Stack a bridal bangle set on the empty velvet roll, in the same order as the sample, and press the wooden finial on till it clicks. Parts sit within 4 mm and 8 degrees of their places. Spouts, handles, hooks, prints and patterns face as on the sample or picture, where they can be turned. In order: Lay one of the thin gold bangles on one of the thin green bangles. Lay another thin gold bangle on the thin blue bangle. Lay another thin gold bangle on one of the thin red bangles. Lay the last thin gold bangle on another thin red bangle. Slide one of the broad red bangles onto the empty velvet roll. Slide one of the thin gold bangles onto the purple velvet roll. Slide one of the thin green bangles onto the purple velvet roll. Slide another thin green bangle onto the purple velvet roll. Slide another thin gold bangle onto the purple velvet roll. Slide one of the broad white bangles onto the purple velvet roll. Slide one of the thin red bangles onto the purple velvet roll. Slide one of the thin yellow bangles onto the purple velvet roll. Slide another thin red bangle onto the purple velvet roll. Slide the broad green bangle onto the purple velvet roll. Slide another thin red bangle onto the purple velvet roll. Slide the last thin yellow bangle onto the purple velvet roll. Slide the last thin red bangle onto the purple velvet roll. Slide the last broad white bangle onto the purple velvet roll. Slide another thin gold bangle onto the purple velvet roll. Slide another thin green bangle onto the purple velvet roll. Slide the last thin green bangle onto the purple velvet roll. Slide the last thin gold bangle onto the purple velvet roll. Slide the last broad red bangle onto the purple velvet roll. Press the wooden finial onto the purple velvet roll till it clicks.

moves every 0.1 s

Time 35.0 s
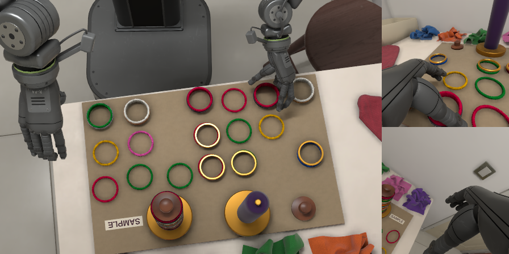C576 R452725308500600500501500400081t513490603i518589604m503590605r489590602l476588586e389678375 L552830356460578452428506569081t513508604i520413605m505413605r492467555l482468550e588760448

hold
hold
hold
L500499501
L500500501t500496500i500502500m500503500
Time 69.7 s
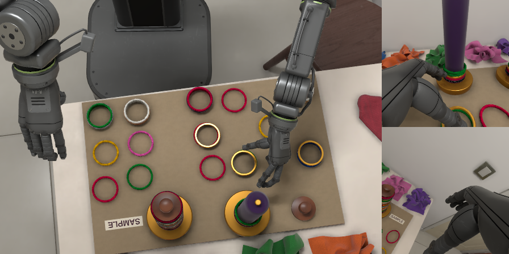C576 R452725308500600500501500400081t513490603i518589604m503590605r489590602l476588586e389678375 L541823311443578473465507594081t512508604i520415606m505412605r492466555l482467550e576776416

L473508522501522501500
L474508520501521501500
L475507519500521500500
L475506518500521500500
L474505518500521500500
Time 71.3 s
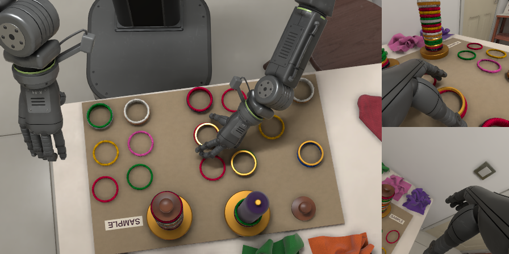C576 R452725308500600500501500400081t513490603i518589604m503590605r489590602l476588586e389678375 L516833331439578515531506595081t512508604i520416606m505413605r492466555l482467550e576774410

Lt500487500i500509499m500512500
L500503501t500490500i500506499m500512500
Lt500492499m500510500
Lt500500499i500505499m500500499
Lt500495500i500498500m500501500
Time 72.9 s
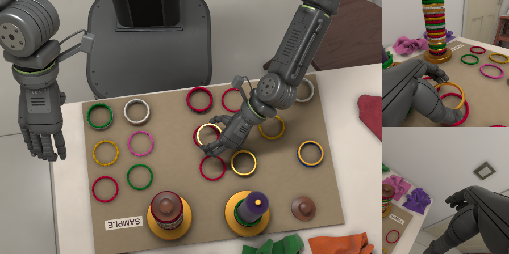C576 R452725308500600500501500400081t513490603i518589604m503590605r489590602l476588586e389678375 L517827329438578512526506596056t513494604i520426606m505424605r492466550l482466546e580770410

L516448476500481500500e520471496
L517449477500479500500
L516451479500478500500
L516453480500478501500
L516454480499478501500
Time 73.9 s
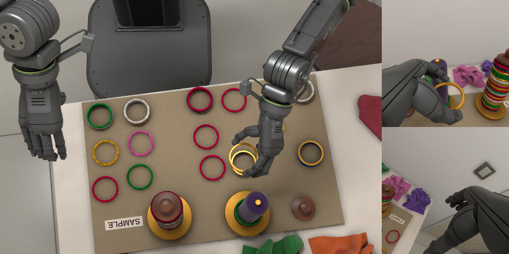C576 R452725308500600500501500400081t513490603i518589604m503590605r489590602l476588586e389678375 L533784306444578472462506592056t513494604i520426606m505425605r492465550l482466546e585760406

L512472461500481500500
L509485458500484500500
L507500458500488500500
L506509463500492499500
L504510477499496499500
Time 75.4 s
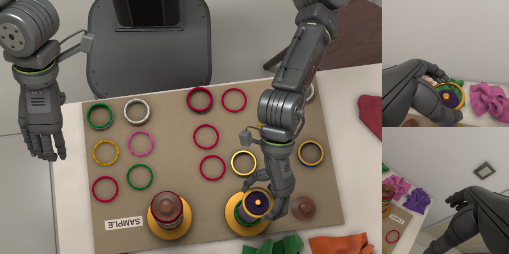C576 R452725308500600500501500400081t513490603i518589604m503590605r489590602l476588586e389678375 L538784284452578459440506580056t513494604i520426606m505425605r492465550l482466546e572765391

L499520501
L499527502e495507503
L499533501e494509503
L500538501t499494500l500500499e492511503
L500541501e489513503
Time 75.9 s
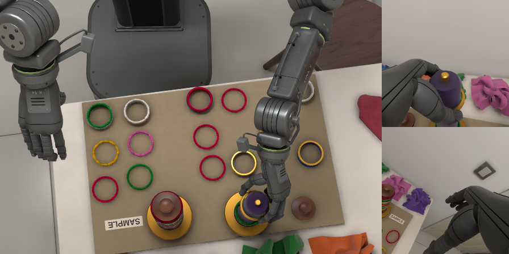C576 R452725308500600500501500400081t513490603i518589604m503590605r489590602l476588586e389678375 L538797284452578459440506580056t513494604i520426606m505425605r492465550l482466545e570769393

L500542501e488513502
L499542502e486513501
L499542502e485513500
L499541501e484512499
L500536501e485510497
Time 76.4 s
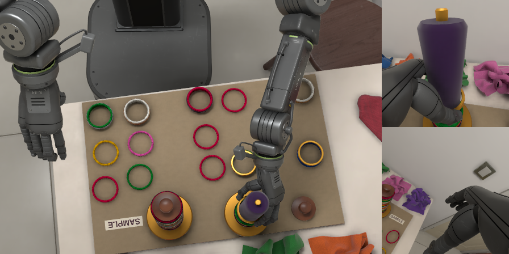C576 R452725308500600500501500400081t513490603i518589604m503590605r489590602l476588586e389677375 L538816284452578459441506580056t512494604i520426606m505425605r492465550l482466545e564775394

L500528501e488507497
L499517502e492504497
hold
hold
hold
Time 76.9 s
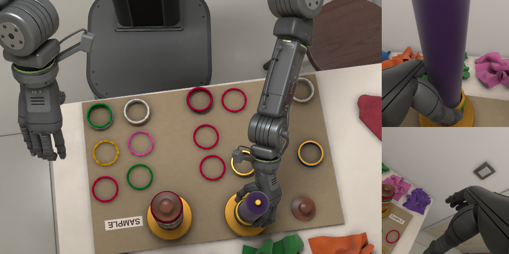C576 R452725308500600500501500400081t513490603i518589604m503590605r489590602l476588586e389678375 L538824284452577458440506580056t513493604i520426606m506424605r492465550l482466545e562777393

hold
Lt499496500m499504500
L500500501t499498500m500501500
Lt500501500i500499500m500499500
L500499501i500498500m500499500
L500498501t500502500i500498500m500498500
L500497501t499503500i500497500m500497500
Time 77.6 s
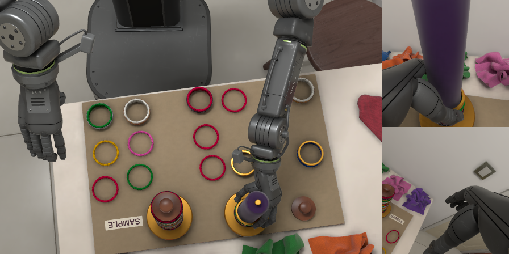C576 R452725308500600500501500400081t513490603i518589604m503590605r489590602l476588586e389678375 L538824284453578459440506580060t514495604i520424606m506422605r492465550l482466545e562777393

L502496503t499508500i500494500m500494500r500500501l500500501
L505495506t499513499i500489499m499490500r500500502
L512495513m499492500l500500501
L519496520i500496499m499496500r500500502l500500501
L526496527500499500500t500502500l500500501
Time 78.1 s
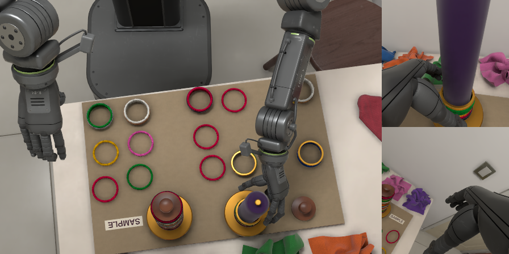C576 R452725308500600500501500400081t513490603i518589604m503590605r489590602l476588586e389678375 L543822289453578459440506580081t513508604i520413605m505412605r492465552l481466546e566776397

L528497534r500500502l500500501
L526499543500497500500i500499500l500500501
L523502551500496500500r500500502l500500501
L521505557500494500500r500501502l501501503
L520508559500494500500e517497553
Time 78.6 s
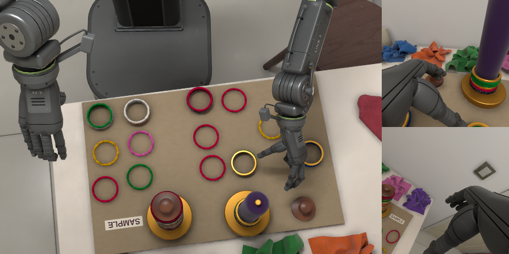C576 R452725308500600500501500400081t513490603i518589604m503590605r489590602l476588586e389678375 L555823310455578456435506576081t513508604i520412605m505412605r492466555l482467549e577775416

L520510559500493500500e513496552
L521511558500493500500
L522510557500492500500
L522508557500492500500
L523506558500493500500
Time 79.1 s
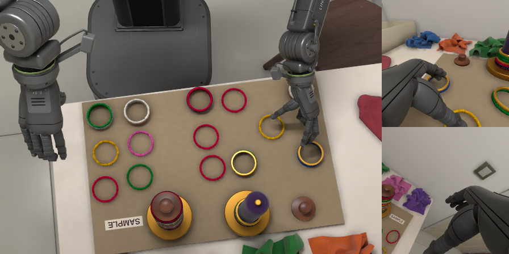C576 R452725308500600500501500400081t513490603i518589604m503590605r489590602l476588586e389678375 L565827335461578451427506568081t513508604i520413605m505412605r492466555l482467550e581773441

L523504558500493500500
L522503556500494500500e493486550
L519504551500494500500e491487545
L514508539
L508512525
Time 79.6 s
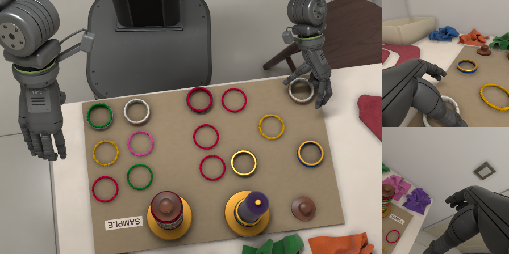C576 R452725308500600500501500400081t513490603i518589604m503590605r489590602l476588586e389678375 L574829357464578448422506562081t513508604i520413605m505412605r492466555l482467550e578767462

L503510512
L500505505500499500500
hold
hold
hold
L499499504
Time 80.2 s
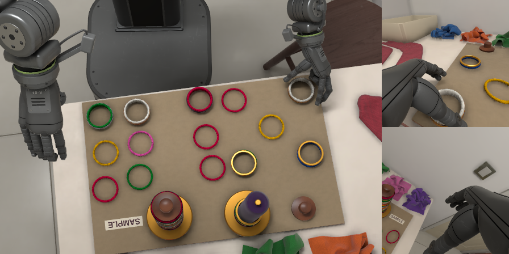C576 R452725308500600500501500400081t513490603i518589604m503590605r489590602l476588586e389678375 L575832359465578448421506562081t513508604i520413605m505412605r492466555l482467550e576768464

L499499507
L499499507
hold
hold
hold
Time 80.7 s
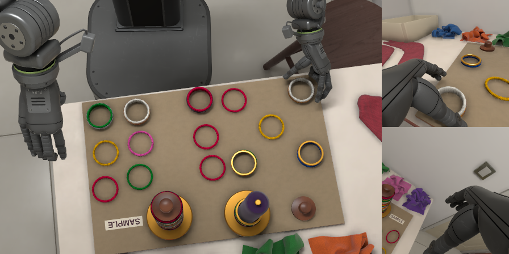C576 R452725308500600500501500400081t513490603i518589604m503590605r489590602l476588586e389678375 L575832360465578448421506562081t513508604i520413605m505412605r492466555l482467550e575768466

L499506500t500496501i500505501m500504501
L499512500t500490501i500510501m500510501
L499511501500500499500t500487500i500513500m500513500
L499504501t500489500i500511500m500511500
Lt500497500i500499500m500500499
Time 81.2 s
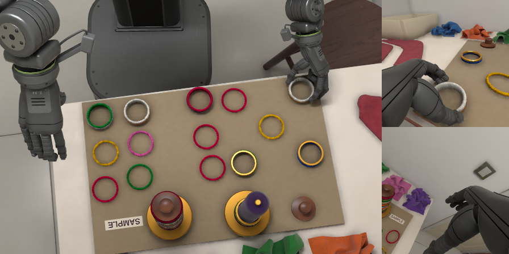C576 R452725308500600500501500400081t513490603i518589604m503590605r489590602l476588586e389678375 L574835360465578448421506562059t513497605i520426605m505424605r492466555l482467550e574770465

Lt500497500i500500501m500502500
Lt500494500i500502500m500504500r500500498l500500498
hold
Lt500494500i500504499r500500497l501500498
Lt500493500m500506500l501500498
L499497501r500500498
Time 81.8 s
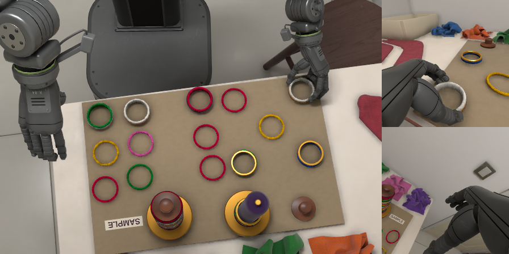C576 R452725308500600500501500400081t513490603i518589604m503590605r489590602l476588586e389678375 L575835360465578448421506562057t513495605i520428605m505424605r492466552l483467547e574770465

L499494500t500492500m500507499r500500498l500500498
L497484495i500502500r500500498
L493475488499501500500
L486467474499502500500
L481463463500503500500r499499499l500499499e525490467
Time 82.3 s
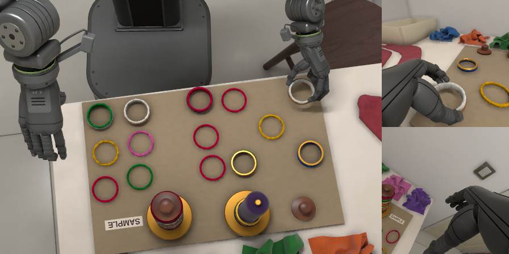C576 R452725308500600500501500400081t513490603i518589604m503590605r489590602l476588586e389678375 L572827356465578448422507562055t513495605i520430605m505424605r492467550l482467545e577768463

L478461455500504500500e527490457
L477460453500505500500
L477459453500506500500
L477458454500506500500r500499499l500499499
L477457455500506500500
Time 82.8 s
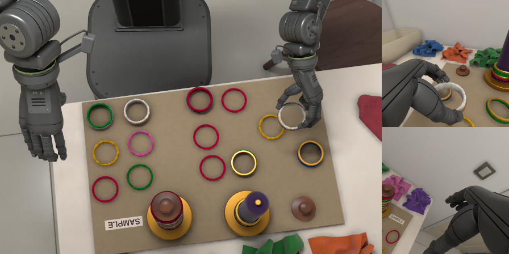C576 R452725308500600500501500400081t513490603i518589604m503590605r489590602l476588586e389678375 L562810335461578451427506568055t513495605i520430605m505424605r491466549l482466544e587764442

L478456456500506500500
L479455457499506500500
L479454457499506500500
L479454457500506501500
L478454457500506500500
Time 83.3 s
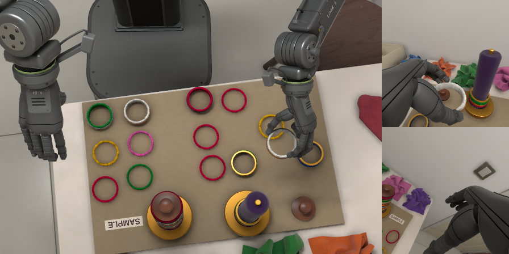C576 R452725308500600500501500400081t513490603i518589604m503590605r489590602l476588586e389678375 L553790314457578454433506574055t513495605i520430605m505424605r491465548l482465544e587763421

L477455456499506500500
L477459454499505500500
L478469454499504500500e476500448
L478481455499504500500e474499452
L480496460
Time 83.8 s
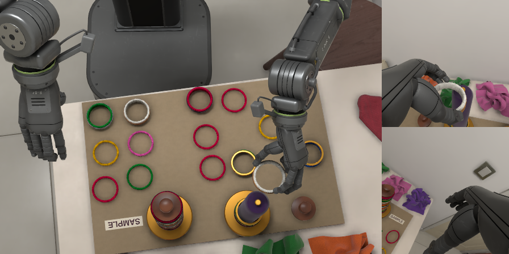C576 R452725308500600500501500400081t513490603i518589604m503590605r489590602l476588586e389677375 L543775294454578458439506579055t513495605i520430605m505424605r491465548l482465544e578763398

L483507466t499493500
L489509479
L495505491499500500500
hold
L500500502500500500500
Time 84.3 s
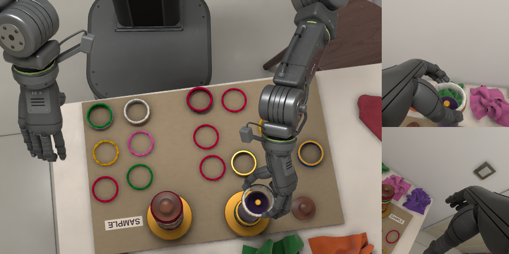C576 R452725308500600500501500400081t513490603i518589604m503590605r489590602l476588586e389677375 L538777284453578458440507580055t513495605i520430605m505424605r491465548l482465544e572765390

hold
hold
L500502500
L501505499
L501511499
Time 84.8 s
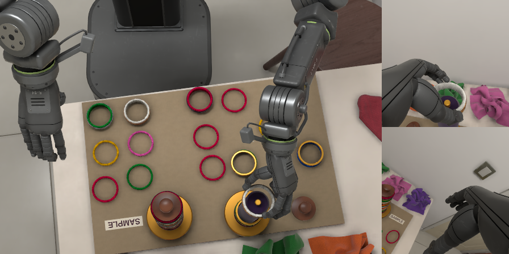C576 R452725308500600500501500400081t513490603i518589604m503590605r489590602l476588586e389677375 L538778284453578459440506580055t513495605i520430605m505424605r491465548l482465544e571765390

L500516500
L499522501
L500527502
L500534502
L499541501
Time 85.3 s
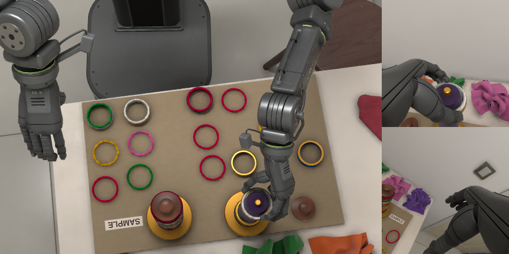C576 R452725308500600500501500400081t513490603i518589604m503590605r489590602l476588586e389677375 L539789284453578459440506580055t513495605i520430605m505425605r491465548l482465544e570769392

L499546501
L500548501
L500547501e489512502
L500547501e488511500
L499541501
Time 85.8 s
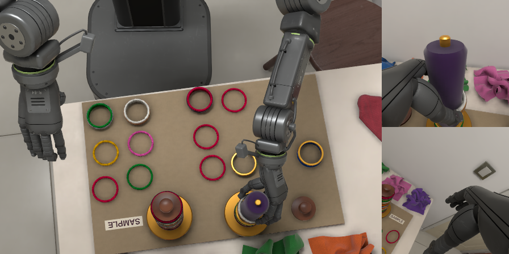C576 R452725308500600500501500400081t513490603i518589604m503590605r489590602l476588586e389678375 L539810284453578459440506580055t512495605i520430605m505425605r491465548l482465544e565775394

L499534501
L499521501
hold
hold
hold
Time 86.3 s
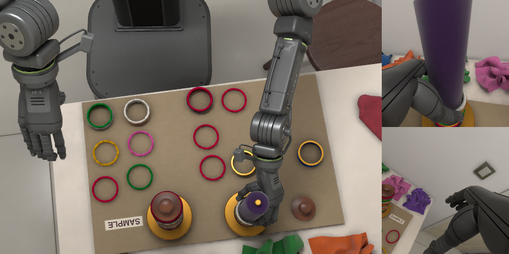C576 R452725308500600500501500400081t513490603i518589604m503590605r489590602l476588586e389678375 L539819284453578458440507580055t513495605i520430605m505425605r491465548l482465544e562777394

hold
L500500501t499494500m500504500
L500499501t500498500m500501500
Lt500501500i500499500m500499500
Lt500501500i500498500m500499500
L500498501t500502500i500497500m500498500
L500496502t500503500i500497500m500498500
L502495503t500506500i500491500m500495500r500500501l500500501
L505495506t500510499i500484499m500490500r500501504l500502502
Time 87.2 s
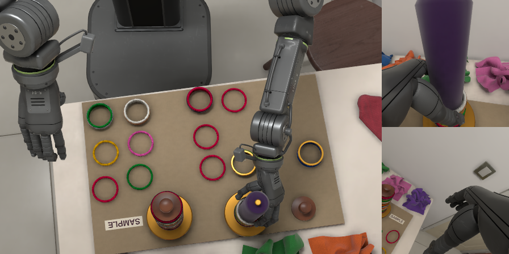C576 R452725308500600500501500400081t513490603i518589604m503590605r489590602l476588586e389678375 L539819284453578459440507580064t513500605i521426605m505421605r491465549l482465544e562777395

L513495513i499487500r500500503l501502503
L521496521m500495500r500500502l500500502
L524497527r500500502l500500501
L520499532500501501500l500500501
L509502542500503501500l500500501
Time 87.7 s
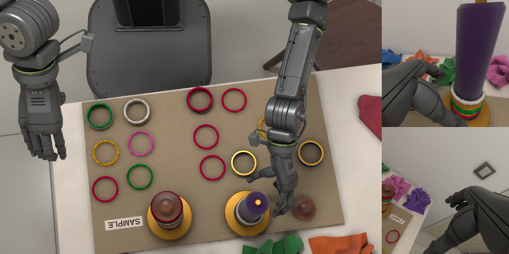C576 R452725308500600500501500400081t513490603i518589604m503590605r489590602l476588586e389678375 L547817293453578458440506580081t513508604i520413605m505413605r492466553l482467547e571776403

L497506552500505500500r500500502l500500501
L487511559500507500500l500500501e519497545
L482515562500508500500l501500501e516496545
L480518563500509500500r500500501l501500501
L480519563500510500500l500500501
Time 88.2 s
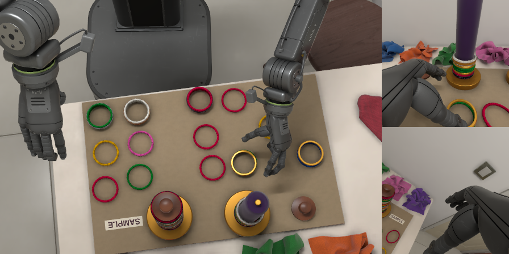C576 R452725308500600500501500400081t513490603i518589604m503590605r489590602l476588586e389678375 L543823318449578463448507585081t513508604i520413605m505413605r492466555l482467548e579775424

L481517563500510500500l500500501
L483515563500509500500l500500501
L484513563500508501500
L484512560500507501500
L486514546500505500500
